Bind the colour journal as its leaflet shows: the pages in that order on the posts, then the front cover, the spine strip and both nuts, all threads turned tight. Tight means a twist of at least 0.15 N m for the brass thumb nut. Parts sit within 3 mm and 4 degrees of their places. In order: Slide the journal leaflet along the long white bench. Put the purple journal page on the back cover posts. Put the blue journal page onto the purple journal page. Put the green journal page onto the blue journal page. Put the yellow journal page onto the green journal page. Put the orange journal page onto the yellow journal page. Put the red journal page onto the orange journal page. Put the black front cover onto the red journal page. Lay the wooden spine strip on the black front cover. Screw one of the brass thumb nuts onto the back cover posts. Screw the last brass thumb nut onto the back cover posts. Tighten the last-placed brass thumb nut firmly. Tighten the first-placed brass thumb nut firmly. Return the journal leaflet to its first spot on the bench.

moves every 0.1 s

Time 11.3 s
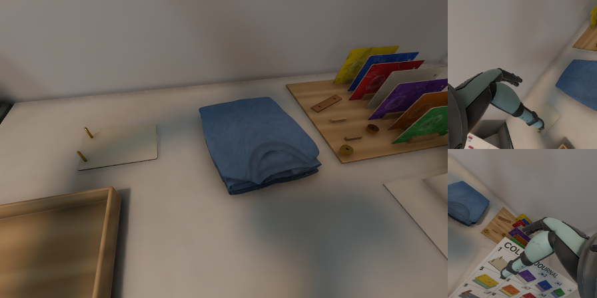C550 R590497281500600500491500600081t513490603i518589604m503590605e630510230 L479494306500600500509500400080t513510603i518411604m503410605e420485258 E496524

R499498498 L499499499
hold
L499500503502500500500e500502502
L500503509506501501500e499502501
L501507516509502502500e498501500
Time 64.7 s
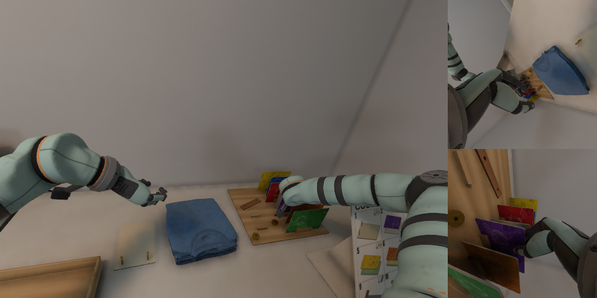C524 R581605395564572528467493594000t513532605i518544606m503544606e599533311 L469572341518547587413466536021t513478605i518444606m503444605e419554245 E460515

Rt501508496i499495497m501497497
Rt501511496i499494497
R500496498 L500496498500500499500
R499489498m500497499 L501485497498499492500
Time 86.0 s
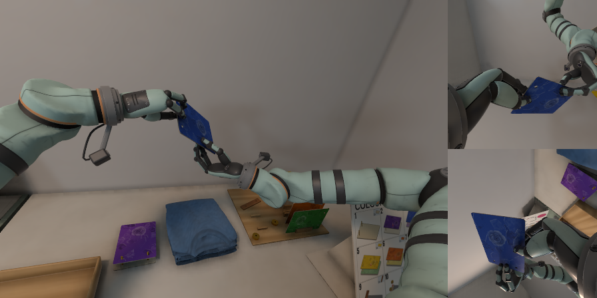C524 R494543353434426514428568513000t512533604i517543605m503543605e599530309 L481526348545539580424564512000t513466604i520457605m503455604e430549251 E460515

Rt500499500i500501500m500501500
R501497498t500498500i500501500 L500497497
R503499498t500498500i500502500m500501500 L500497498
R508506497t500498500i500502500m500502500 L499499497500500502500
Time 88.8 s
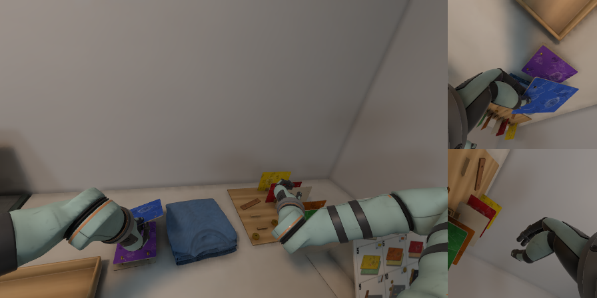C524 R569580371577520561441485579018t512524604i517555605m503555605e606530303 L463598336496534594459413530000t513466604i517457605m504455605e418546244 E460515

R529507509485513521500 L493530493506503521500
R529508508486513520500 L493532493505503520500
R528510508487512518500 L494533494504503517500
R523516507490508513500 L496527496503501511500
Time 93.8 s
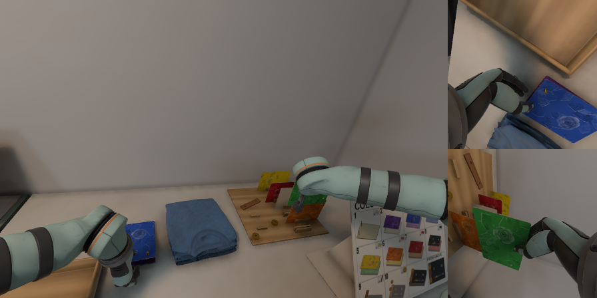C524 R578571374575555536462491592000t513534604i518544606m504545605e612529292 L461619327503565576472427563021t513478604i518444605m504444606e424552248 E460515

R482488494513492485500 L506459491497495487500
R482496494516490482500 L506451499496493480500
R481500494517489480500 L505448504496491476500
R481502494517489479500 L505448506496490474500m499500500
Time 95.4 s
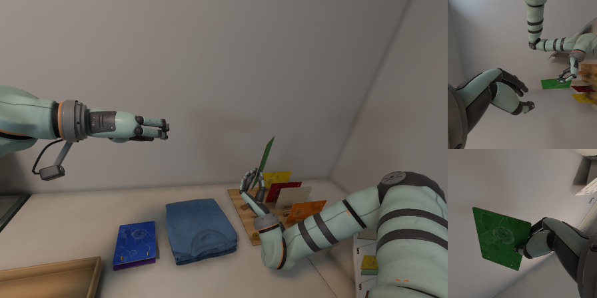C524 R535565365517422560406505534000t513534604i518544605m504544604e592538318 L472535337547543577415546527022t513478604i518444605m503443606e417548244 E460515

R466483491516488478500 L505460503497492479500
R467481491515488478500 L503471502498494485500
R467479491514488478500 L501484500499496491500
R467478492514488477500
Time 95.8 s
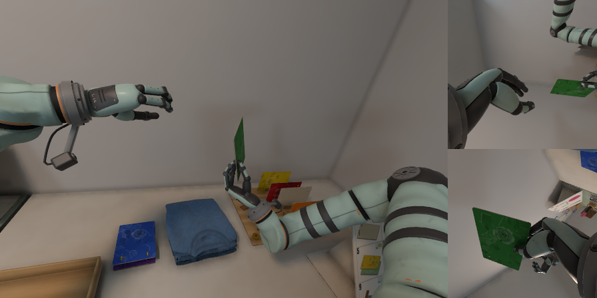C524 R518558361481410540407529521000t513534604i518543605m504544604e593535316 L474523339549535580426565517022t513478604i518444605m503443606e418549244 E460515

R468477492515488477500
R468476492515488477500
R468475492514488478500
R470476492513488479500
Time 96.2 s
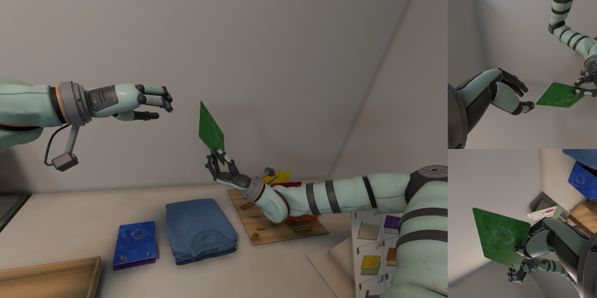C524 R503549356447416513417554515000t513534604i518543605m504544604e597531312 L474523339549534580427566517022t513478604i518444605m503443606e418549244 E460515

R476480493510491482500
R483484496508494487500 L500498498
R491490497504497493500
R497495498
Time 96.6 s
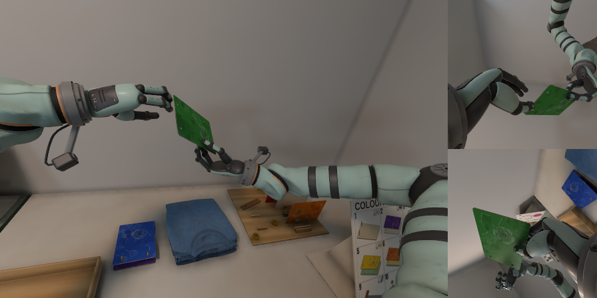C524 R495543354431427497428568514000t513534604i518543605m504544604e597530311 L474523339549534580427566517022t513478604i518444605m503443606e418549244 E460515

hold
hold
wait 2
L504500503500500501500t500495500i500505500m500506500
L508502508500501502500
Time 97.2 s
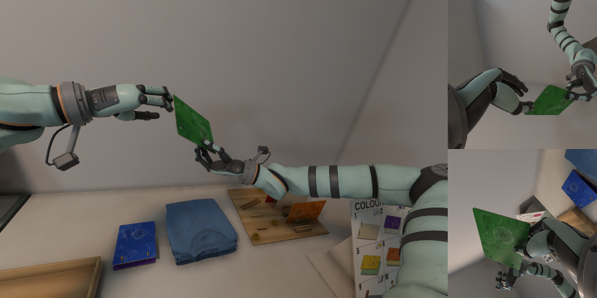C524 R494543354431427497428568514000t513534604i518543605m504544604e598530311 L474523339549534580427566517022t513478604i518444605m503443606e419549245 E460515

L512503512i500505500m500506500
L512504514500500501500t500496500i500505500m500506500
L510505512t500496500i500505500m500506500
L508504509t500496500i500505500m500506500
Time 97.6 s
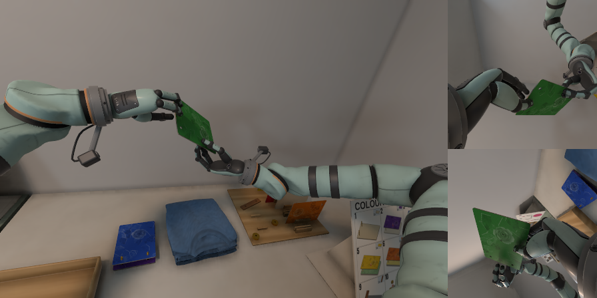C524 R494543354431427497428568514000t513534604i518543605m504544604e597530311 L479526346550536579425564518008t513472604i518451606m503452606e427547249 E460515

L505501505t500496500i500506500m500506499
L502499501t499496500i500506500
Lt499495500
Lt500498499
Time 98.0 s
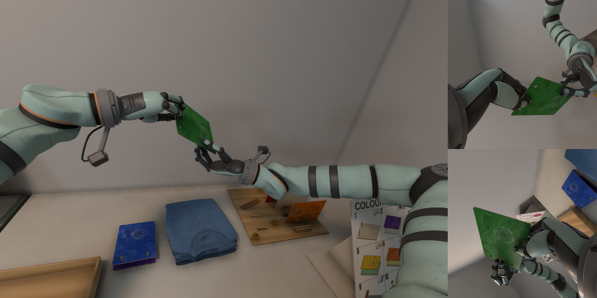C524 R494543354431427497428568514000t513534604i518543605m504544604e597530311 L480526348549536579425564518000t513469605i518456606m503457605e430546251 E460515

Lt501492497i499505497m501503498
Lt502487495i499508496m501505498
Lt502486494i499508495m501506497
Lt502486494i499509496
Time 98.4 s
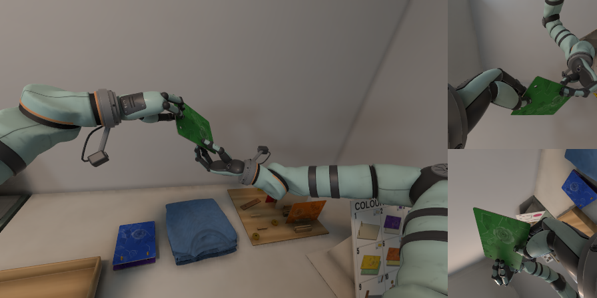C524 R494543354431427497428568514000t513534604i518543605m504544604e597530311 L480526348549536579425564518000t513468604i518458605m504457605e430546251 E460515

hold
Lt501487495
Lm500506497
L500498496
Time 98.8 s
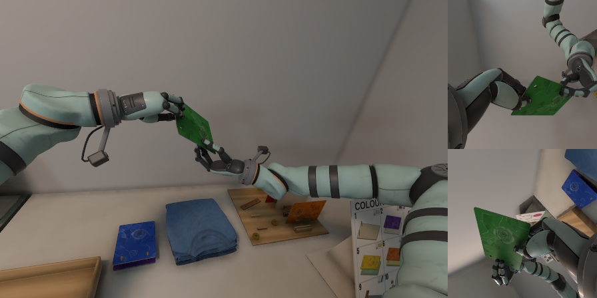C524 R494543354431427497428568514000t513534604i518544605m504544604e597530311 L480526348549536579425564518000t513467604i517458605m504457605e430546251 E460515

hold
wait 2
Rt501506498i500495498m500498499
R501497499t500501500i500499500m500499500 L500497498
Rt500499500i500501500m500501500 L500496497
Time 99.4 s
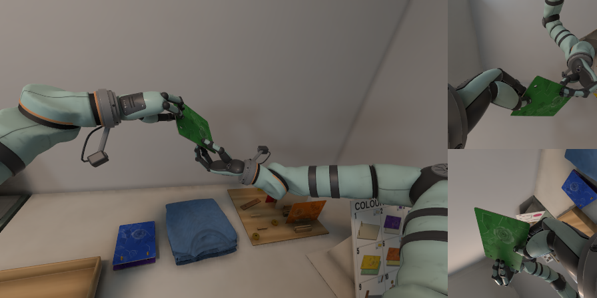C524 R495543354431427497428568514000t513533604i518544606m504544604e598530311 L480526348549536579425564518000t513467604i517458605m503458605e430546251 E460515

R502498498t500499500i500502500m500502500 L500496497500500501500
R508505498t500498500i500502500m500503500 L499500497501500503500
R515513499t500498500i500503500m500504500 L498505496502501506500
R521519502499501502500t500493500i500509500m500508501 L495516494503502512500
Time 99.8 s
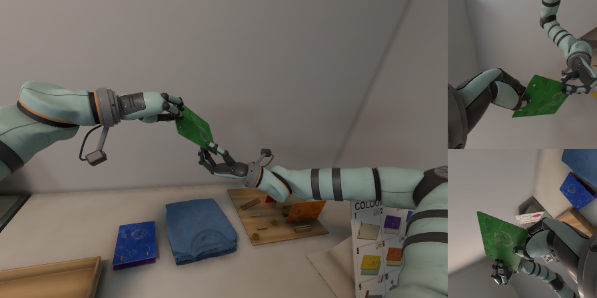C524 R498546354431427497428568514003t513531604i518547606m504547604e599530310 L480527348548537580422560519000t513467604i517457605m503458605e429546251 E460515

R525522505497502504500 L493527493505503519500
R523520510492505510500 L492534492507504524500
R521516516488509515500t500497500m500502500 L491537491508504527500m500502499
R520513520486512518500m499501500 L491538491507504528500
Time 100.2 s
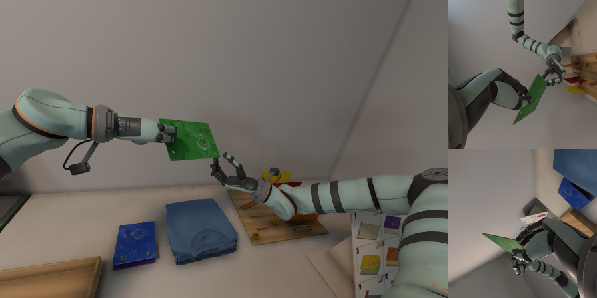C524 R508555360442419511420559512017t513525604i518556606m504554605e598532312 L476542345538544581408529528000t516469604i517456605m503461603e425546248 E460515

R519511521484513519500 L491538491507504528500t497485494m500500501
R519510522484513520500i499498499 L491538491507504528500
R519510522484513521500 L492538490507504527500t497488495m501504498
R518509523483512521500 L492538491508504527500
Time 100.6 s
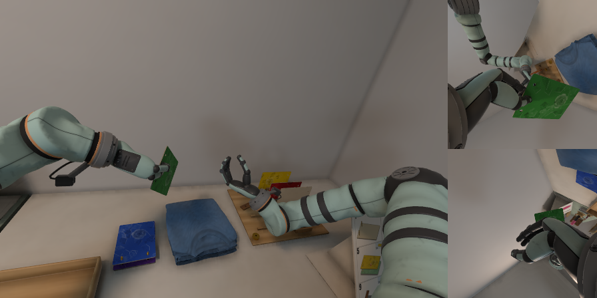C524 R518560371472413540409537517018t513524604i518554605m503555605e592536317 L472560342524547585407486534000t515466604i517457605m503458606e420545246 E460515

R518509523483512520500 L491538491508504528500
R518509523483513520500 L491538491507504528500
R518508523483513521500 L492538491507504527500
R518508523483513521500 L492539491507504527500
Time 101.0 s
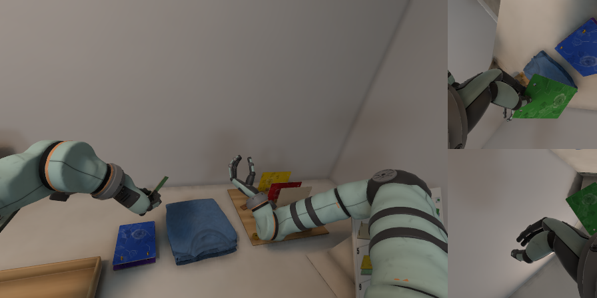C524 R527565383506423564405515528018t513524604i517554605m503555605e589540320 L468578339510544589424446535000t514466604i517457605m504458605e417543243 E460515

R518508523483513521500 L491539491507503527500
R518507524483512521500 L491539491507503527500
R518506525483512521500 L491539491508504528500
R518506525483512521500 L491539491508504528500
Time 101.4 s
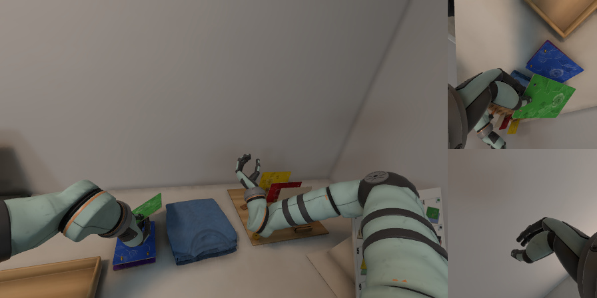C524 R537571395540448576410496544018t513524604i517554605m503555605e586542322 L463596336499535594455416531000t514467604i517457605m504458605e418539244 E460515

R518506525483513521500e492498505 L491539492507503526500
R518506525482512521500e492496504 L493538493506503523500
R518505525483512521500 L494535494505502519500
R519505526483512521500 L496526495503501512500t497488495m500505497
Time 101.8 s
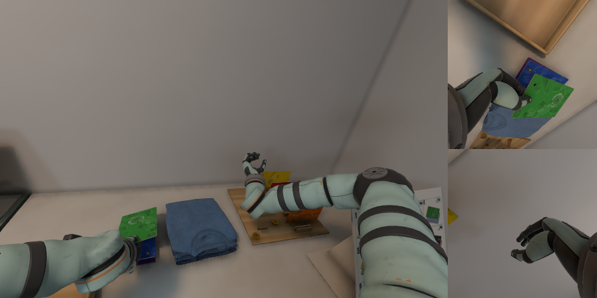C524 R546575407565483575424485563018t513524604i517554605m503555605e584541323 L460612334493525597488404524000t514467604i517457605m504458605e424541248 E460515

R519505526483512521500 L499517496502500505500
R519504526483512521500 L500508497
R519505527483512521500
R520505527483512521500
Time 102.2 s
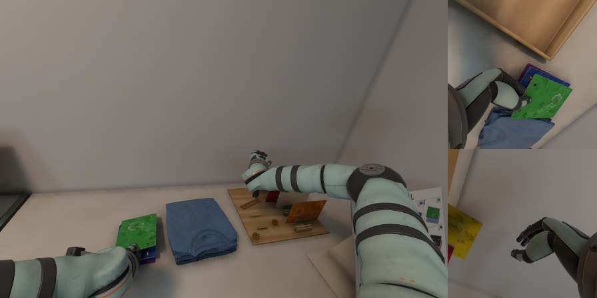C524 R555581419577523560443483580018t513524604i517554605m503555605e581540324 L460617333492523597493403522000t514467604i517457605m503459605e425545248 E460515

R521505527484512521500
R520506526485511521500
R518507524486510519500 L500499499
R515512518490507514500e472512511
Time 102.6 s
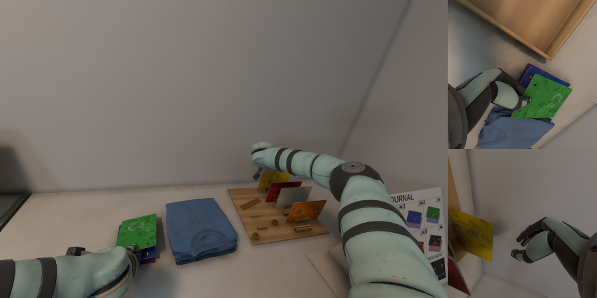C524 R565587430574556536462491592018t513524604i517554605m503555605e573543328 L460617333492523597493403523000t514467604i517457605m503459605e425545248 E460515

R511518511495504509500 Lt496488495
R508517506
R505514501500500502500
R502507499
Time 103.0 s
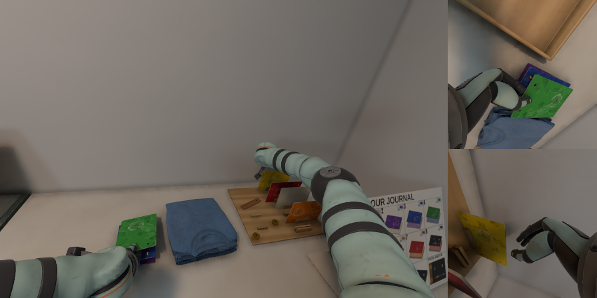C525 R569595433571564530467493594018t513524604i517554605m503555605e567548330 L460617333492523597493403523000t513467604i517457605m503458605e425545248 E460515

hold
hold
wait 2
R500497497
L500498499
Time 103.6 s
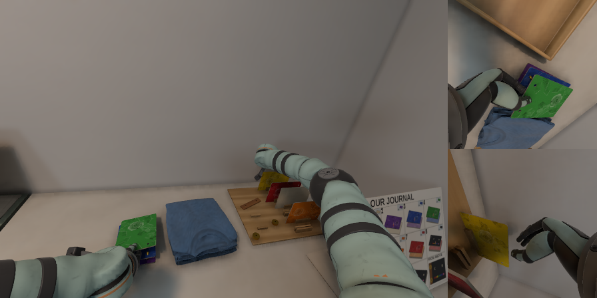C524 R569596434571564530467493594018t513524604i517554605m503555605e567548330 L460617333492523597493403523000t513467604i517457605m503458605e425545248 E460515

hold
R499497497 L500498499
hold
R500497497
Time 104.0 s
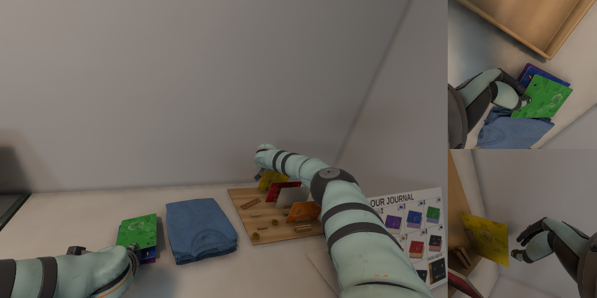C524 R568596433571564530467493594018t513524604i517554605m503555605e567548330 L460617334492523597493403523000t513467604i517457605m503458605e425545248 E460515

R501499497t500502500i500498500m500497500 L500499498500500501500
R501505498t500504500i500496500m500495500 L500501497498500503500
R502511498t500504500 L500503496497500505500
R504515499t500504500i500496500m500495500 L500504496496501507500
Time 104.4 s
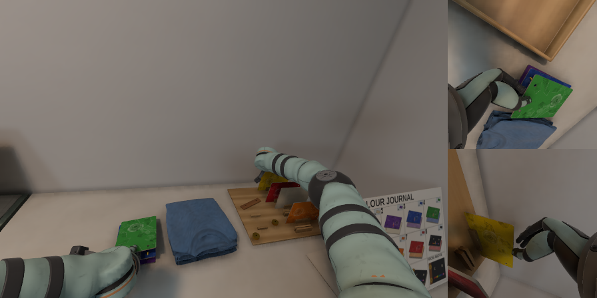C524 R569599434571564530467493594011t513527604i517551605m503551605e567550330 L460618333491525596497403525000t513467604i517457605m503458605e427544249 E460515

R504516499t500504500i500495500m500495500 L500504496494501507500
R503510498t500504500m500495500 L500503497494500504500
R502504497t500504500i500495500m500495500 L500502497494500502500
Rt500504500i500495500m500495500 L500502498494500500500
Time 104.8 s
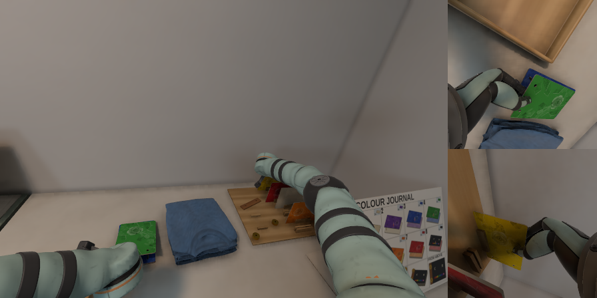C525 R571605434571564530467493594001t513532604i517546605m503545606e565553330 L460621332490534593504406535000t513467604i517457605m503458605e431543251 E460515

Rt500504500i500495500 L500501498494500498500
Rt500502499i500498499m501499499 L500501498494500498500
Rt501508497i500496498m501498498 L500501499494500498500
Rt501514494i500493496m501496497 L500501499494500498500
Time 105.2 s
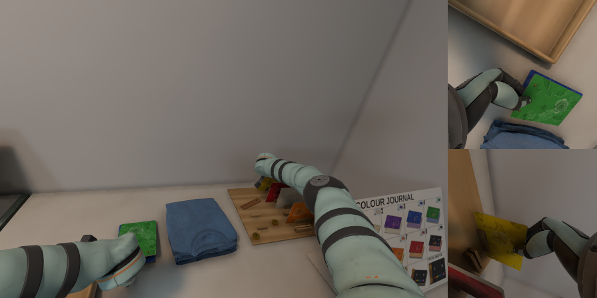C524 R571605434571564530467493594000t513533604i517544605m504544605e565554330 L460622332492543590501410543000t513467604i517457605m503458605e432544251 E460515

Rt501515494i500492496m500495497 L499501499493500498500
Rm500494497 L499501499493500498500
Rt501513495 L500501498495500498500
hold
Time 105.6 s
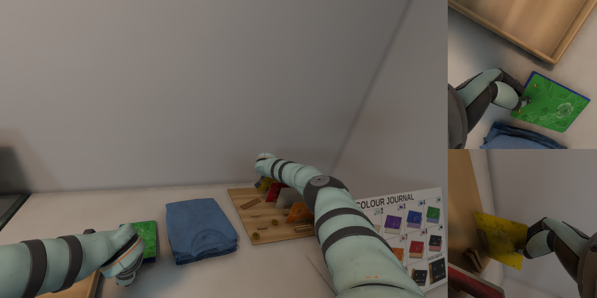C525 R571605434571564530467493594000t513534604i519543605m503544605e565553330 L460624332493551586498414551000t513467604i517457605m503458605e432546252 E460515

hold
hold
R499489497 L500498499497500499500t498494498i500504498m501503498
R498480497 L500497499494500498500t500499500i500501500m500501500
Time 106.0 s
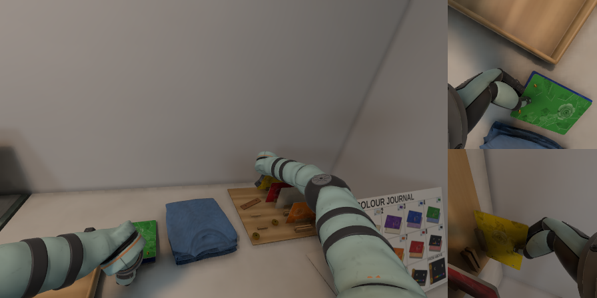C525 R570602434571564530467493594000t513534604i519543605m503543605e566553330 L460624332493554584497416554000t513467604i518456605m503457605e433546252 E460515

R495470496 L500497498492500497500t500501500i500499500m500499500
R491462494 L500497498492500497500t500502500i500499500m500499500
R488456494 L499497499492500498500t500502499i500498499m500498499
R487454494e497479499 L500496498492500498500t500502500i500497500m500497500
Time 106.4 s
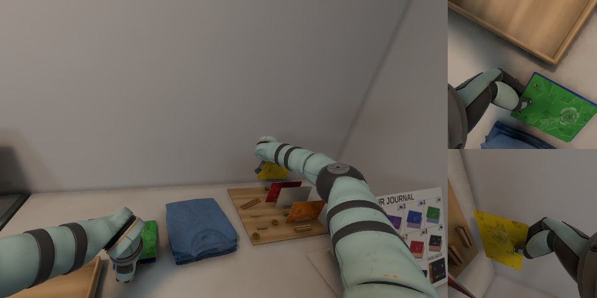C524 R566586433570564530466493594000t513534604i519543605m503543605e569545329 L460624332496564577494423564002t513470604i518454605m503455605e435548253 E460515

R486454493 L502496492493500497500t500510500i500488500m500488499
R485455492501499498500 L504495486495500498500t500511501m500487500
R483463487504497494500 L505486483497499497500t500508501i500492500m500491500
R481473481508494490500 L506474484499497495500t500502500
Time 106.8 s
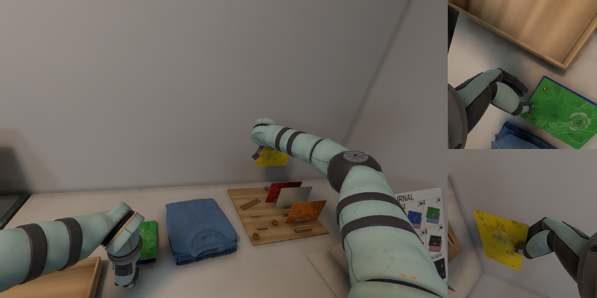C524 R559570429573559535463491592000t513534604i519543605m503543605e571536327 L462620327498569572489428568023t513479605i518444605m503443605e433546252 E460515

R479483475512491485500 L506463490498495488500t500499500m501500500
R477490472515489481500 L505455497497492482500
R476493471516488480500 L504453503496490477500
R476494470516487480500 L504453506496490475500
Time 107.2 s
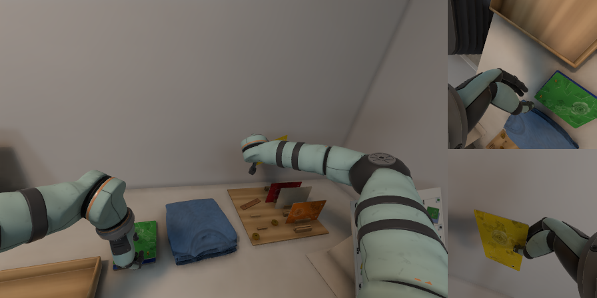C524 R549564418577527558444483581000t513534604i519543605m503543605e580534324 L464602327509571570462438568022t513478604i518443605m504443605e426540248 E460515

R477494470517487479500 L504453506496489474500
R478494471517487479500 L504452506496489474500
R478494471516487480500t502514495i498492497 L504452506496489474500
R478494471516488480500 L504453505496489474500
